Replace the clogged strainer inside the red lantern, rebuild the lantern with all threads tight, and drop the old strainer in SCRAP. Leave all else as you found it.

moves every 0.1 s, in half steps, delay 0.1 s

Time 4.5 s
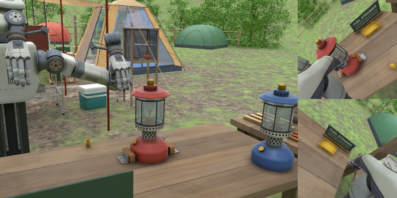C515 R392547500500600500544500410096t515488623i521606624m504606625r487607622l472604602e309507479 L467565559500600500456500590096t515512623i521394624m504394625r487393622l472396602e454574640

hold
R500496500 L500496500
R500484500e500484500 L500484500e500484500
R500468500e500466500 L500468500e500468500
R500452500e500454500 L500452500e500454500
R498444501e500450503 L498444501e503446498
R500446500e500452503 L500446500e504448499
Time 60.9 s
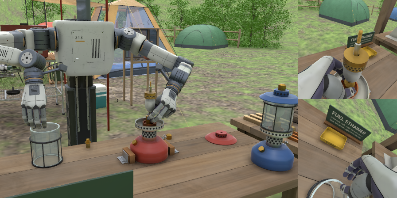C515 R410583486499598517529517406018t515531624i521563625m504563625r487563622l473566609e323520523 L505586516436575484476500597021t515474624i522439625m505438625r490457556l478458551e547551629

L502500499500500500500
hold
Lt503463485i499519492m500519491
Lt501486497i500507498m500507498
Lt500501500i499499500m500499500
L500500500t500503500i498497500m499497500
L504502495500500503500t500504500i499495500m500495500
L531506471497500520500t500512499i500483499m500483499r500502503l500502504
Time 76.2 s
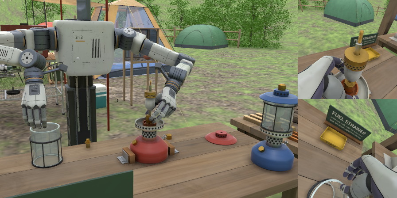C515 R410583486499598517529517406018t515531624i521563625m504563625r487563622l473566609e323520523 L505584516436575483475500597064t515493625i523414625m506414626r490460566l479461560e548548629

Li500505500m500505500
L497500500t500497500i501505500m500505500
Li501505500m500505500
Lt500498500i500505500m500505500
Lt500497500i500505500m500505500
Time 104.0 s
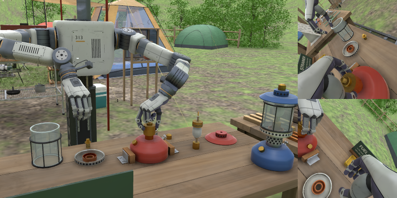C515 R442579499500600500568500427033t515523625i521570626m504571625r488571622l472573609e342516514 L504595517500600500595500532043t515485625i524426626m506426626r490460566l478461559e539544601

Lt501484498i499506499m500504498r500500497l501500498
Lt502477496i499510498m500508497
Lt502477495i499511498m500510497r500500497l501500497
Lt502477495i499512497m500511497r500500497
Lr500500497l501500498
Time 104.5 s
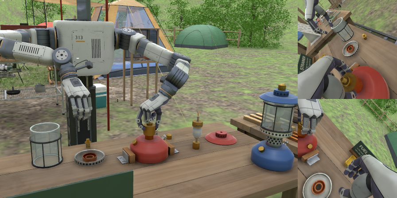C515 R442579499500600500568500427033t515523625i521570626m504571625r488571622l472573609e342516514 L504595517500600500595500532040t515482624i524427625m506427625r490460563l479461557e539544601

Lr500500497l500500498
Lr500500497l500500498
hold
Lr500499497l500499498
L499498498
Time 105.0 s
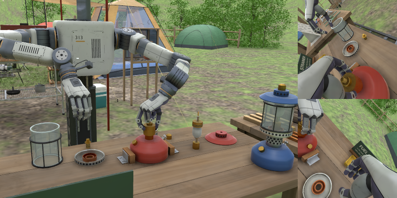C515 R442579499500600500568500427033t515523625i521570626m504571625r488571622l472573609e342516514 L504595517500600500595500532040t515482624i524428625m506428625r490460559l479461554e539544601

L498498497
Li498512498r499499499l500499499
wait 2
L499496498500464500500r500498499l500499499
L499492498500426500500
L499490498498406501500
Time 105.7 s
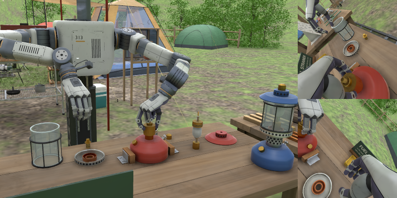C515 R442579499500600500568500427033t515523625i521570626m504571625r488571622l472573609e342516514 L504595516501600501589499546040t515483624i524428626m506428625r490457556l478458551e541544606

L500490500498408501500
L500494500498408501500e516506540
L499496498500408500500e500532527
L499498498500408500500
L502498499500404500500
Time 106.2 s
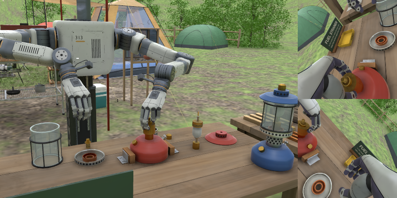C515 R442579499500600500568500427033t515523625i521570626m504571625r488571622l472573609e342516514 L504594516500600501530499596040t515483624i524428626m506428625r490457556l478458551e544547614

L503498500500402500500
L503498500500402500500
L502496499500402500500
L502496499500406500500
L501496502502432499500
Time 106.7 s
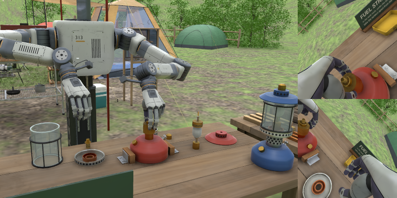C515 R442579499500600500568500427033t515523625i521570626m504571625r488571622l472573609e342516514 L504593516499600499450500586040t515483624i524428626m506428625r490457556l478458551e537555606

L501498502502466499500
hold
hold
hold
L500490500
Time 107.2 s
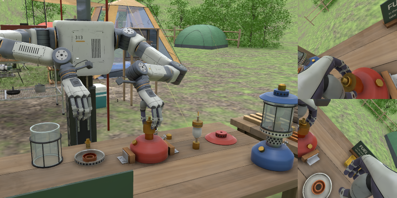C515 R442579499500600500568500427033t515523625i521570626m504571625r488571622l472573609e342516514 L504593516500600499431500573040t515483624i524428626m506428625r490457556l478458551e534556603

L500480500
L502462503
R504500502 L509448509502504499500
R523502508 L530436521500510500500e532462521
R548506515500498500500e547498486 L554438537500518500500
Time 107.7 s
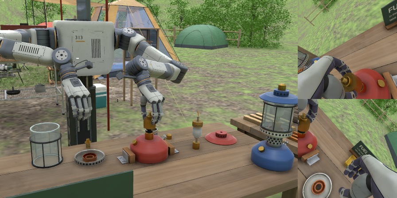C515 R442579499500600500568500427033t515523625i521570626m504571625r488571622l472573609e344516514 L505585517500600500433500574040t515483624i524428626m506428625r490457556l478458551e537551604

R582510525499498498500e579502480 L581454558500526500500
R607512532496498498500 L596478571500532500500
R621516538496496498500 L605490577500534500500
R626516538496496498500 L605492577501534502500
R627516539498496497500 L604492576501534502500
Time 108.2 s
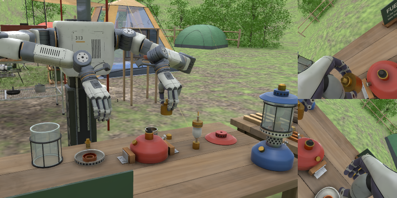C515 R462582505501600498569498428033t515523625i521570626m504571625r488571622l472573609e363518510 L524577531500600500450500587040t515483624i524428626m506428625r490457556l478458551e549545626

R626516538498498497500 L601494575498534501500e518446625
R623516537496498495500 L599494572498532501500
R615516536496496495500 L592492567500530500500
R593514529 L573494553500524500500
R568508520 L554494537499518498500
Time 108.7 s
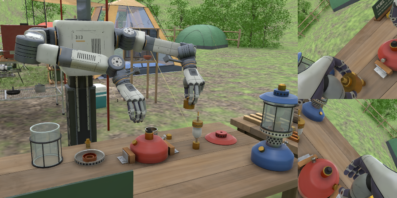C515 R496587515504600496572494430033t515523625i521570626m504571625r488571622l472573609e398524515 L551576551499600500479500598040t515483624i524428626m506428625r490457556l478458551e553531658

R536504509499500498500 L527498520
L509498509500504500500
hold
hold
hold
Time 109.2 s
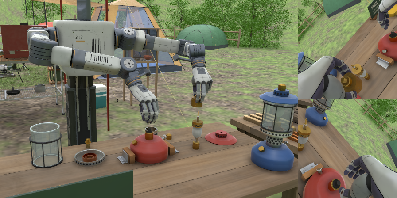C515 R503587517505600496572494431033t515523625i521570626m504571625r488571622l472573609e403524517 L556575554499600499485500599040t515483624i524428626m506428625r490457556l478458551e553529661

R500520500t500506500i500494500m500495500r500495500l500495500
R502538499499500498500
R502550499t500506499i500493499m500495500r500495500l500495500
R503546498t500505499i500493499m500495500r500495500l500495500
R502530499t500504500m500495500r500495500l500495500
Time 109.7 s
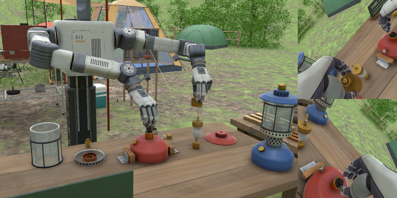C515 R503595517505600495572493431020t515529624i521563625m504565625r488565622l472568609e404529518 L556575554499600500485500599040t515483624i524428626m506428625r490457556l478458551e553529661

R500512500i500496500m500495500r500495500l500495500
Rt500503500i500496500m500495500r500495500l500495500
Rt500504500i500501500m500495500r500495500l500495500 L500498500
Rt500505500m500495500r500495500l500495500
Rt500499500m500495500r500495500l500495500
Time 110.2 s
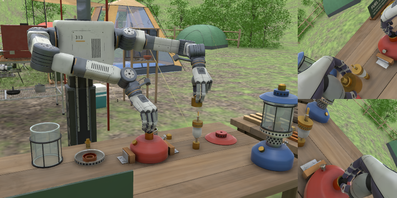C515 R504597517505600495572493431010t515534625i521560625m504557625r487557622l472559609e404530518 L556575554499600500485500599040t515483624i524428626m506428625r490457556l478458551e553529661

Rm500495500r500495500l501495500
R500500500t500503499i500499500m500500499r500498500l501498500
Rt500509498i500497499m500500499
hold
Rt500505499
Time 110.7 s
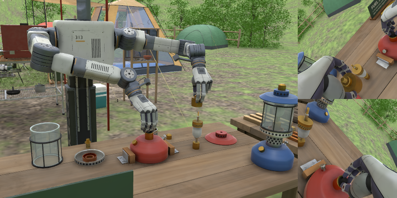C515 R503597517505600495572493431007t515536624i521561625m504554625r487552622l473555609e404530518 L556575554499600500485500599040t515483624i524428626m506428625r490457556l478458551e553529661

Rt501505499i500495499
Rt501506498
Rt501507498i500494498
Rt501508498m500498499r500499500l500499500
R500496500i499494498
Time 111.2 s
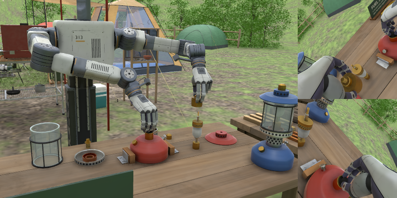C515 R504597517505600495572493431006t515537624i521561625m504554625r487553622l473555609e404530518 L556575554499600500485500599040t515483624i524428626m506428625r490457556l478458551e553529661

R500486500
R500470500i499493498
R497454500
R485448486500504500500t502508497
R465450461500510500500
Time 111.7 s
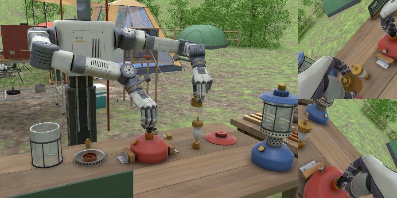C515 R503591516505600495572493430005t515537624i521561625m504553624r487552622l473554609e402525517 L556575554499600500485500599040t515483624i524428626m506428625r490457556l478458551e553529661

R441476439500516500500
R425514423500518500500t501509498i500492498
R419546418501520502500
R419558415500522500500t501509497
R420560417500524500500
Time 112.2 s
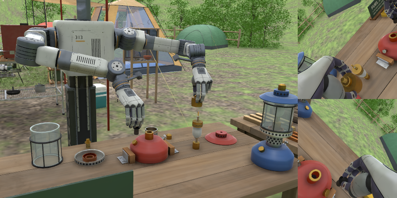C515 R489590502505600494562493422004t515538624i522561626m504553624r487552622l473554609e390525513 L556575554499600500485500599040t515483624i524428626m506428625r490457556l478458551e553529661

R420564417498522501500
R426566425498520501500
R437570437500516500500
R453568452500512500500
R472560471500508500500
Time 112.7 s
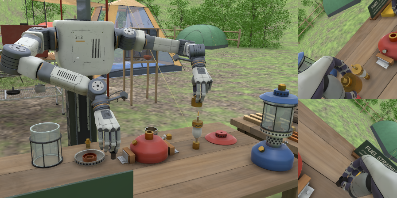C515 R469608481503600494546493412004t515538624i522561626m504553624r487552622l473554609e377534512 L556575554499600500485500599040t515483624i524428626m506428625r490457556l478458551e553529661

R488544487t503509497i499491497
R498528497
R500518500m500499500
Rt502509497 Lt500477495i499511497m499510497
hold
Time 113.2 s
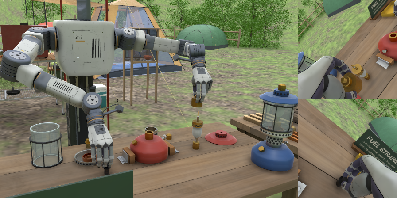C515 R467617478503600494544493411004t516538624i521561626m504552624r487552622l473554609e378538513 L556575554499600500485500599040t515483624i524428626m506428625r490457556l478458551e553529661

hold
Rt501507498i499493498
Rt500502499i500498499
Rt500499500i500501500m500501500r500501500l500501500
R499500498t500497500i500503500m500504500r500504500l500504500
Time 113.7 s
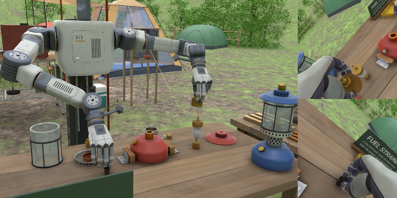C515 R467617478503600493544493411005t515537624i521561626m504552624r487552622l473554609e378538513 L556575554499600500485500599040t514483624i524428625m505428625r490457556l478458551e553529661

R499490498t500495500i500505500m500506500r500506500l500506500 Lt503477495
R497474502t500486500i500513500m500518501r500519500l500513500
R493452515t500489500i500508500m500515501r500516500
R485440533i500503500l500510500
R468452565l500507500
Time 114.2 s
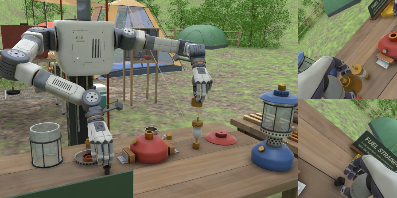C515 R466613479503600493544493410030t515525624i521572626m504568625r487568622l473566609e376536512 L556575554499600500485500599040t515483624i524428625m505428625r490457556l478458551e553529661

R449472593
R439492610i500499499
R440500615
R439508618
R439508618
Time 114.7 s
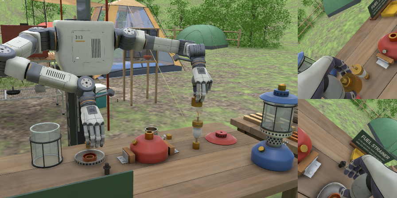C515 R453606504504600493544492411033t515523624i521570625m504571625r487571622l473573609e361534512 L556575554499600500485500599040t515483624i524428625m505428625r490457556l478458551e553529661

R440508612
R444506604
R454506587
R468504565
R483504534
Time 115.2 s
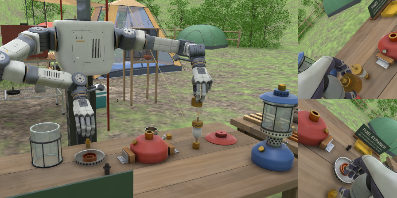C515 R439607529504600493544492410033t515523624i521570625m504571625r487571622l473573609e357539514 L556575554499600500485500599040t515483624i524428625m505428625r490457556l478458551e553529661

hold
hold
hold
R500518500t500504500i500497500m500495500r500495500l500495500
R499536498500502500500
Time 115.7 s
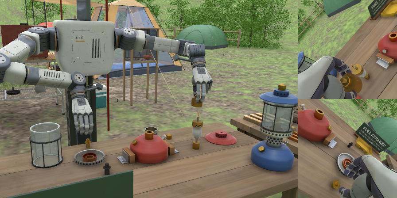C515 R438608532503600493544493410032t515523624i521570625m504570625r487571622l473573609e357540514 L556575554499600500485500599040t515483624i524428625m505428625r490457556l478458551e553529661

R500548497t500504500m500495500r500495500l500495500e520502498
R500546497t500503500i500497500m500495500r500495500l500495500e536478489
R500528497t500503500m500495500r500495500l500495500e532474489
R500512500t500503500i500497500m500495500r500495500l500495500
Rt500503500i500497500m500495500r500495500l500495500
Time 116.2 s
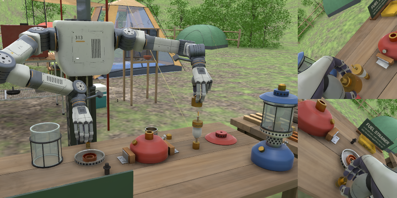C515 R438617531503600493543493410020t515529624i521565625m504562625r487562622l472564609e363538513 L556575554499600500485500599040t515483624i524428625m505428625r490457556l478458551e553530661

Rt500503500m500495500r500495500l500495500
Rt500504500i500497500m500495500r500494500l500495500
Rt500498500i500497500m500495500r500494500l500495500
Ri500497500m500495500r500495500l500495500
Ri500497501m500496500
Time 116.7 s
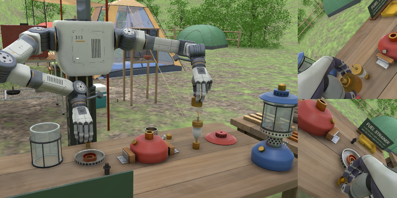C515 R438617532503600494543493410011t515532624i521561625m504554625r487553622l472556609e363539513 L556575554499600500485500599040t515483624i524428625m505428625r490457556l478458551e553530661

Ri500497501
Ri500495500
Ri500493500
Ri500494500
Rt500503500i499498499m500499500r500496500l500496500
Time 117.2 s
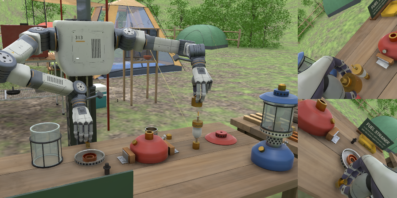C515 R438617532503600494543493410009t515529624i522555626m504551625r487551622l472553609e363539513 L556575554499600500485500599040t515483624i524428625m505428625r490457556l478458551e553530661

Rt500508499i499498498m500498499
Rt501509498
Rt501509498i500495498m500497499
Ri500493498
R500498500501498502500
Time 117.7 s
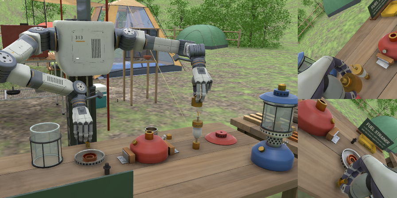C515 R438617532503600494543493410005t515532624i521556626m504549625r487547622l472549609e363539513 L556575554499600500485500599040t515483624i524428625m505428625r490457556l478458551e553530661

Ri499492497
R500500500500500500500
Rt501508498
hold
R500498500
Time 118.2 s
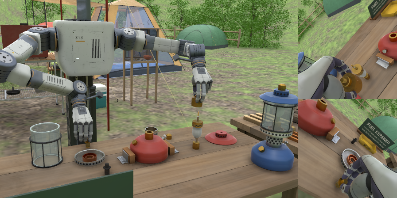C515 R438617532503600494544493410005t515532624i521555626m504548625r487547622l472549609e363538513 L556575554499600500485500599040t515483624i524428625m505428625r490457556l478458551e553530661

R500490500
R502478499
R515460497500498500500
R534446493500494500500
R568442485500488500500
